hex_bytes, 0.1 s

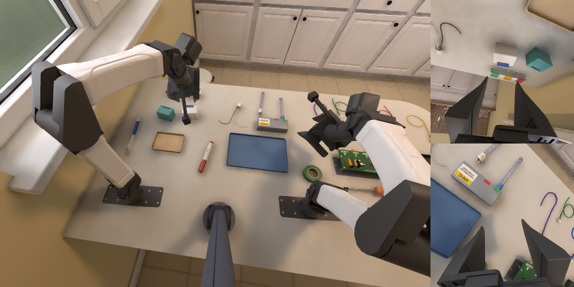R 334 527 393, -4 87 50, 73 -32 61, 75. L -108 498 492, -1 84 54, -100 -1 1, 56. Camera 630, 0 85 52, 100 0 0

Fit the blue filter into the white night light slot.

done
